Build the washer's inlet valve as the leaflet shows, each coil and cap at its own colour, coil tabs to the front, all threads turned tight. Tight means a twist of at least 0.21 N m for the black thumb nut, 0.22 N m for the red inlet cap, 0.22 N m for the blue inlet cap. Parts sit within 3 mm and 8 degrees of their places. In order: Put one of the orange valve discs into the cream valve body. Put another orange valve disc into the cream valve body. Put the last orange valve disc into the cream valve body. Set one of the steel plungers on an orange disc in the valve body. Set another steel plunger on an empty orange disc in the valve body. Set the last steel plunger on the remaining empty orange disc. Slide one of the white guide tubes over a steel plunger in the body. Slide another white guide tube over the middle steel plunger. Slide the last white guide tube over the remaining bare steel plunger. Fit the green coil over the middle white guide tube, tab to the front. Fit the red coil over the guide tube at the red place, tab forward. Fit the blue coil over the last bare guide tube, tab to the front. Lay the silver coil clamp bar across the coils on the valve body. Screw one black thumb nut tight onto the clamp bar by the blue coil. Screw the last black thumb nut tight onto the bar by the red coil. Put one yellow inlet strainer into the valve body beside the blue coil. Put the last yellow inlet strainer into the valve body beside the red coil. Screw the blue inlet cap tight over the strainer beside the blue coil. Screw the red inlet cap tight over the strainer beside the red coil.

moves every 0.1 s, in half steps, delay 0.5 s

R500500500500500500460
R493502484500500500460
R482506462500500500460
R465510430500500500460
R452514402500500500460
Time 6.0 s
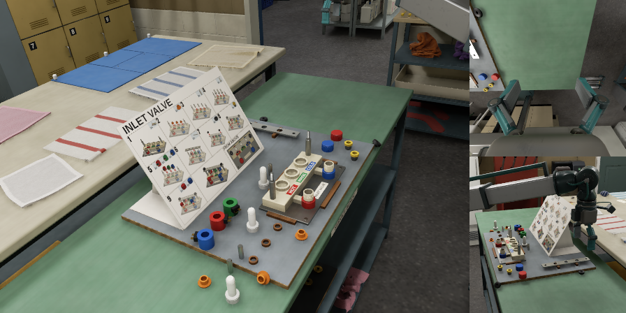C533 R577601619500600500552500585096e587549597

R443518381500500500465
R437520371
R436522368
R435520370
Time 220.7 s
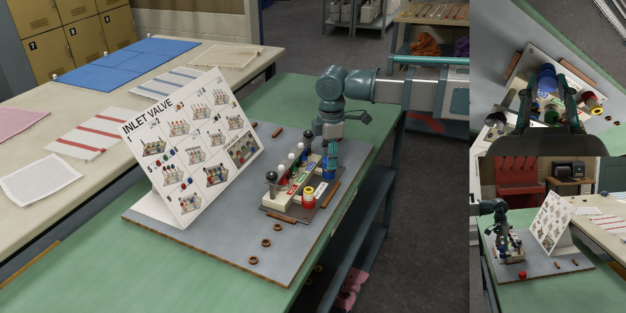C533 R550658480500600500499500400035e573600469

R500504500500500500510
R500504500500492500508
R500502500500450500500
R500498500500402500500
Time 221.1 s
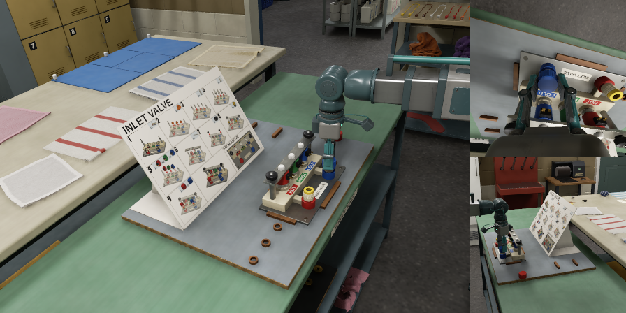C533 R550658480500600500472500404035e572600469

R500498500500364500500
R500500500500348500500
R500500500500342500500
R500500500500342500500
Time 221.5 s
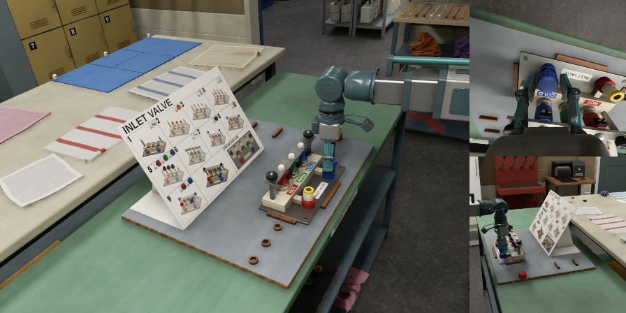C533 R550658481500600500474500403045e573601469

R500500500500342500500
R500500500500342500500
R500500500500342500500
R500500500500340500500
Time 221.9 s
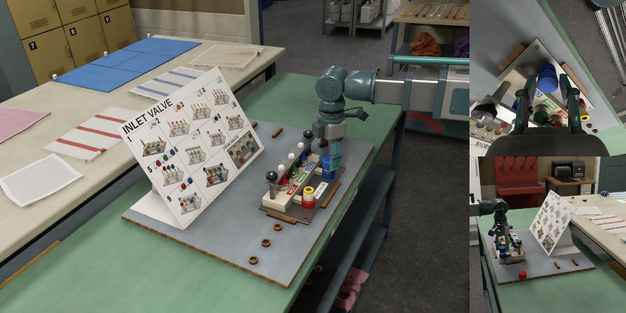C533 R550658481500600500544500410043e573600469

R500500500500340500500
R500500500500340500500
R500500500501342498500
R500500500501342498500
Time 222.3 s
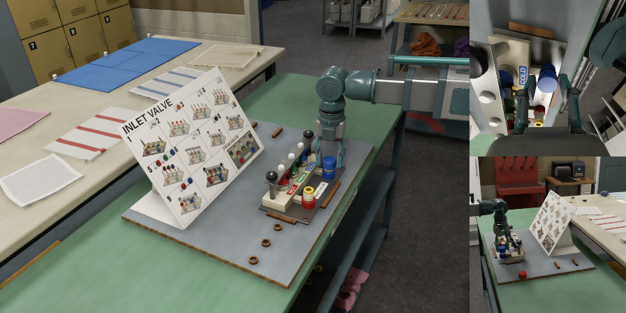C533 R550658480500600500597500478043e573600469

R500500500501342498500
R500498500500342500500
R500498500500342500500
R500500500500342500500
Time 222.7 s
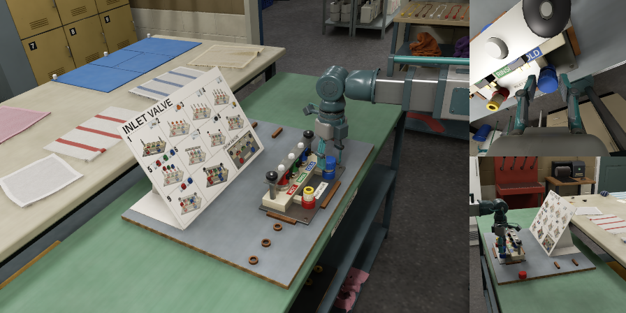C533 R550658480499600500578500562043e573600469

R500500500500340500500
R500500500500340500500
R500500500500340500500
R500500500500342500500
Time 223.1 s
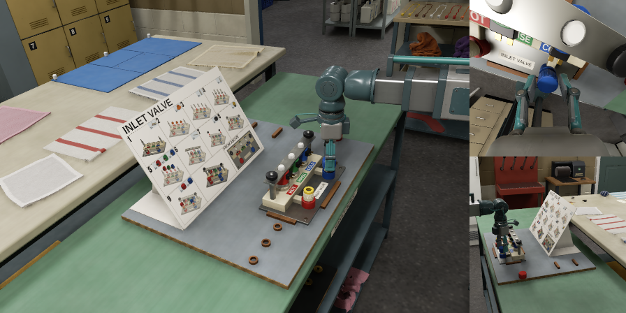C533 R550658481500600500501500600043e573600469

R500500500500342500500
R500500500500342500500
R500500500500342500500
R500500500500346500500
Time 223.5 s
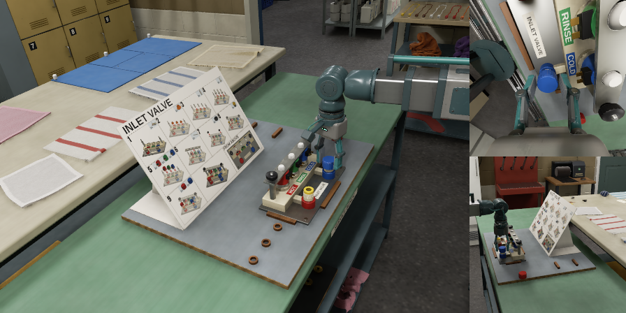C533 R550658481500600500423500564043e573600469

R500500500500376500500
R500500500500414500481
R500500500500466500500
R500500500500512500500
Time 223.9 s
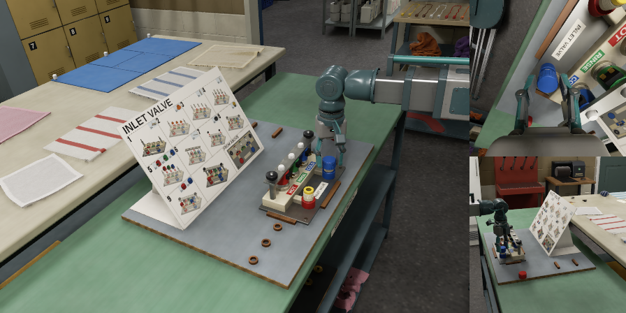C533 R550658480500600500402500481043e573600469

R500500500500568500500
R500500500500612500500
R500500500500642500500
R500500500500654500500
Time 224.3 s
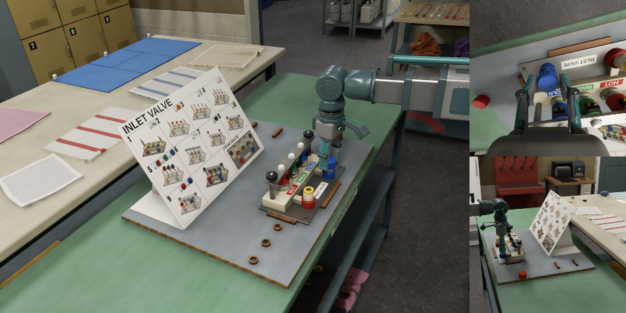C533 R550658480500600500435500424043e573600469

R500500500500658500500
R500500500500658500500
R500500500500658500500
R500502500500658500500
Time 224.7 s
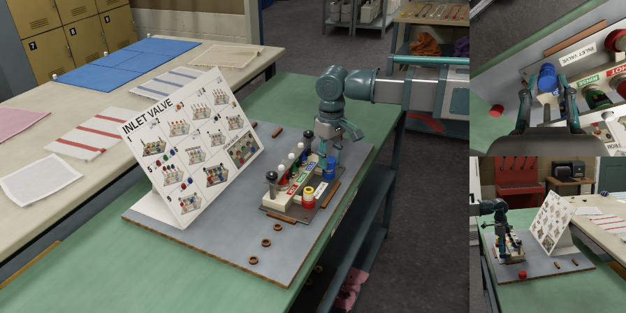C533 R550658481500600500411500453035e573600469

R500502500500658500500
R500502500500660500500
R500502500500660500500
R500502500500660500500
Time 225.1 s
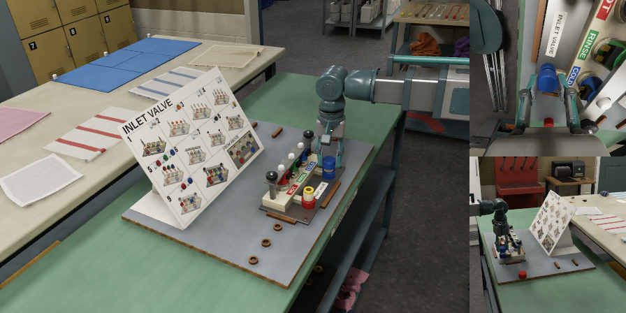C533 R550658481500600500408500538035e573600469

R500502500500658500500
R500502500500658500500
R500504500500658500500
R500504500500660500500
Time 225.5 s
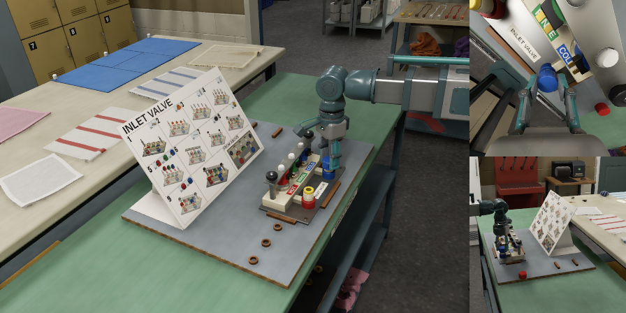C533 R550658480500600500472500596035e573600469

R500504500500660500500
R500504500500660500500
R500504500500658500500
R500504500500658500500
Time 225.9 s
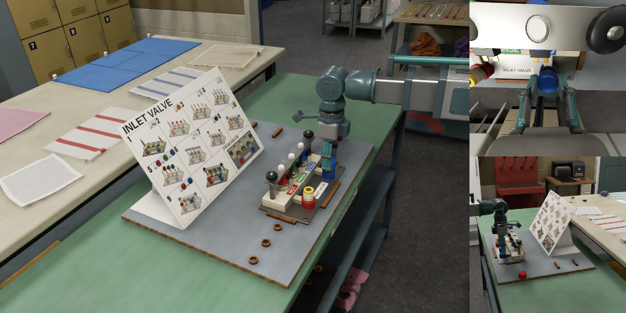C533 R550658480500600500556500583035e573600469

R500504500500658500500
R500506500500660500500
R500506500500660500500
R500506500500660500500
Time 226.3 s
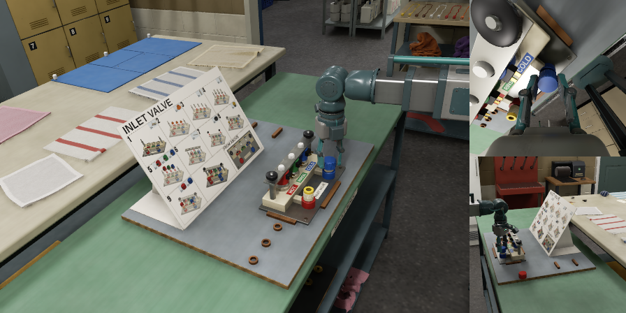C533 R550658480500600500600500508035e573600469

R500506500500658500500
R500506500500650500500
R500506500500610500500
hold
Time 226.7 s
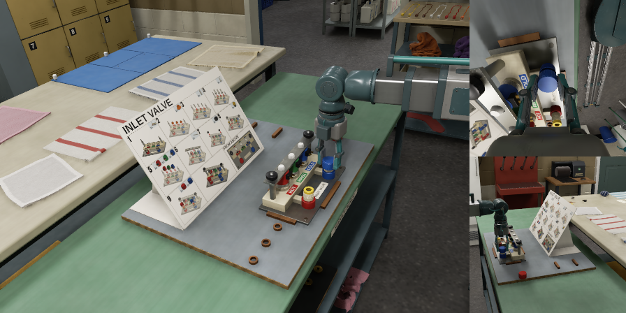C533 R550658480500600500569500427035e573600469

hold
hold
hold
hold
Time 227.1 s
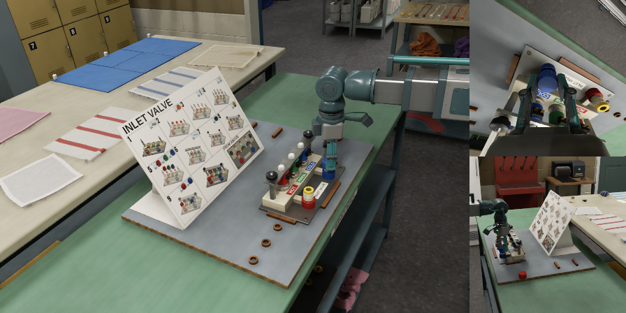C533 R550658480500600500489500401035e573601469

R500504500500500500510
R500502500500492500508
R500502500500456500500
R500498500500412500500
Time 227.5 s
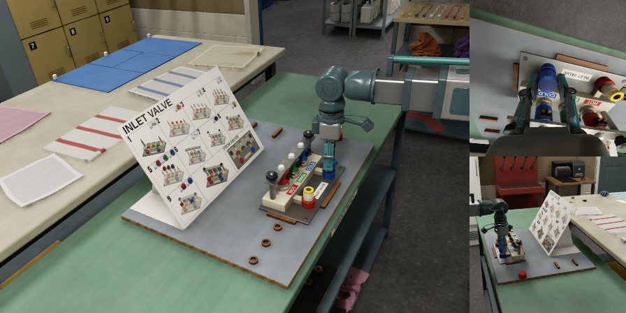C533 R550658480500600500472500404035e573601469

R500498500500380500500
R500498500500364500500
R500498500500360500500
R500500500500358500500
R500500500500360500500
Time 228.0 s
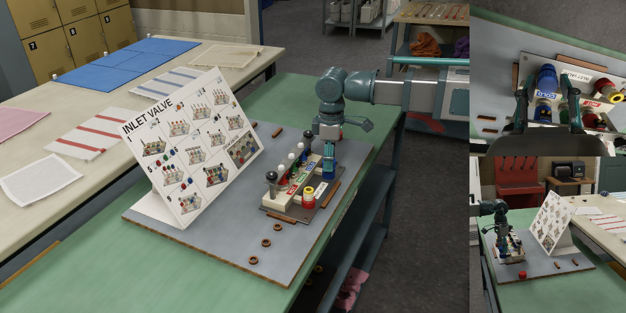C533 R550659481500600500478500403043e573601469

R500500500500360500500
R500500500500360500500
R500500500500358500500
R500500500500358500500
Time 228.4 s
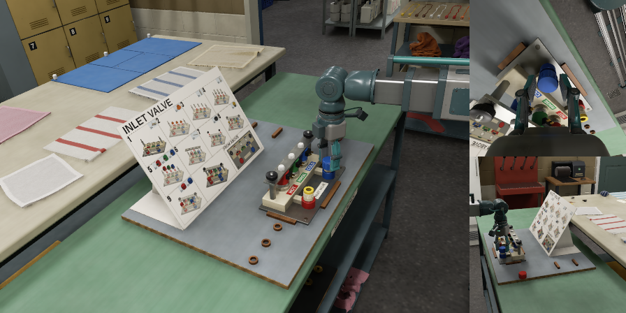C533 R550658480500600500546500411043e573601469

R500500500500362500500
R500500500500388500500
R500500500500420500481
R500500500500468500500
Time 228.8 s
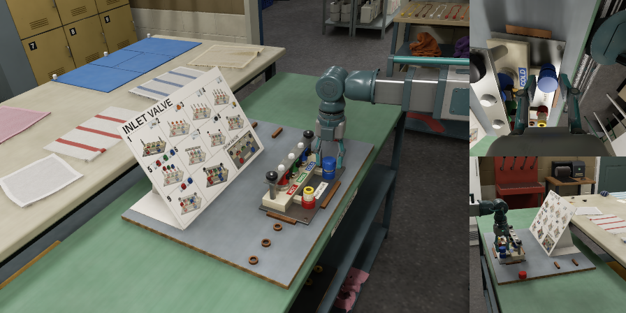C533 R550658480500600500595500470043e573601469

R500500500500512500500
R500500500500564500500
R500500500500602500500
R500500500500628500500
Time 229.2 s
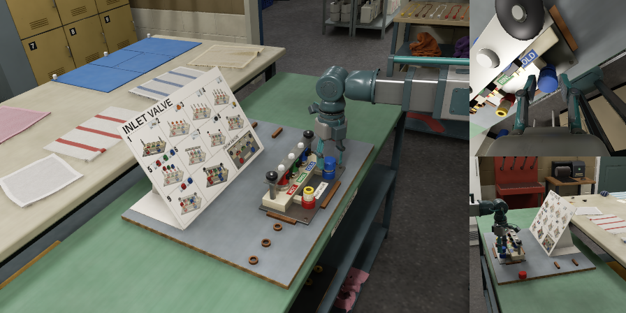C533 R550658480500600500590500544043e573601469

R500500500500636500500
R500500500500640500500
R500502500500640500500
R500502500500642500500
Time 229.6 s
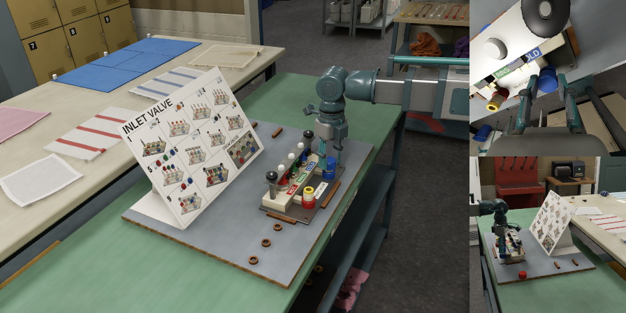C533 R550658481500600500588500548035e573601469

R500504500500642500500
R500504500500642500500
R500504500500644500500
R500504500500646500500
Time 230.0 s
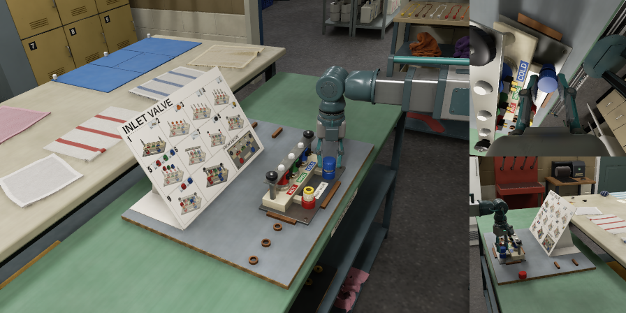C533 R550658481500600500597500477034e573601469

R500504500500638500500
R500504500500602500500
R500502500
hold
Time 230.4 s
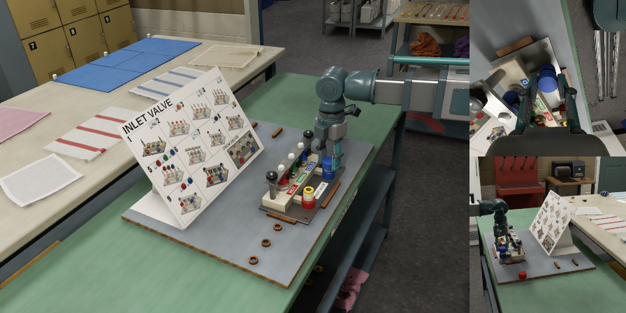C533 R550659480500600500554500416036e573601469

hold
hold
hold
R500502500500504500510
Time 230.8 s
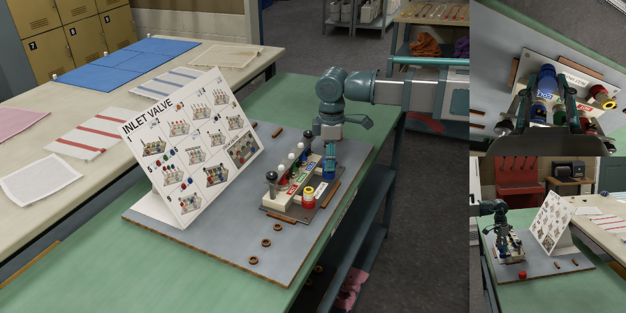C533 R550659480500600500483500402036e573601469

R500502500500504500507
hold
hold
hold
hold
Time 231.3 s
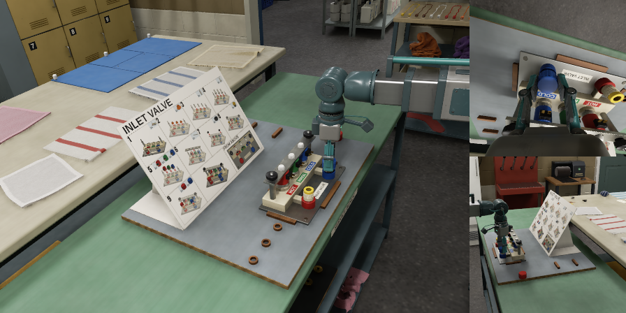C533 R550659480500600500474500404035e573601469

hold
hold
R500476500500496500500
R500452500500490500500
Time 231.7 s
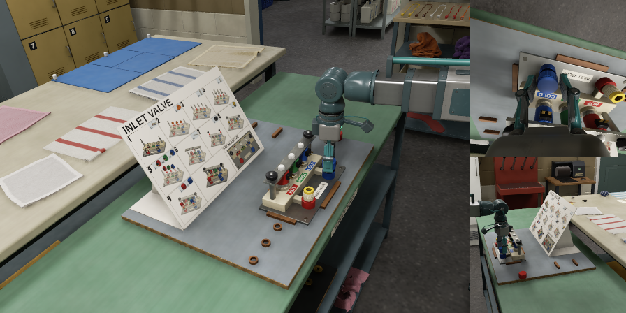C533 R550659480500600500472500404042e573601469

R502434505500470500500
R506434515500448500507
R513450539500416500500
R520468564500390500500
R526486585500374500500
R529496596500366500500
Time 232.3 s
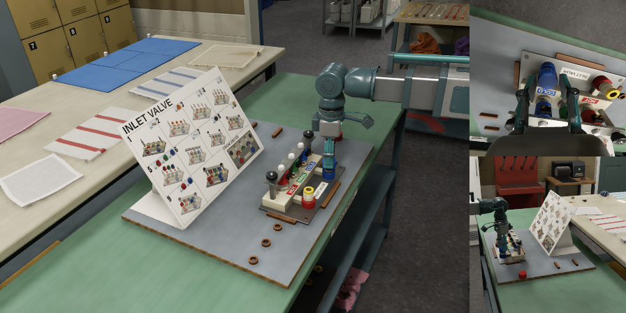C533 R550655481500600500475500403042e573599469

R532504603500360500500
R533508605500356500500
R534510608500354500500
R534508608501354498500
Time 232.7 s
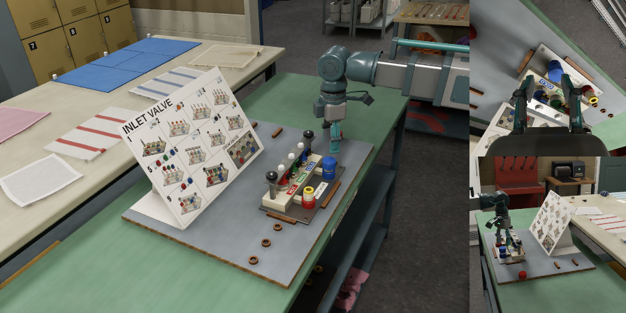C533 R552647487500600500522500402049e574591473

R534508608503356499500
R532510607503358499500
R531512600500372500500
R527516591500390500500
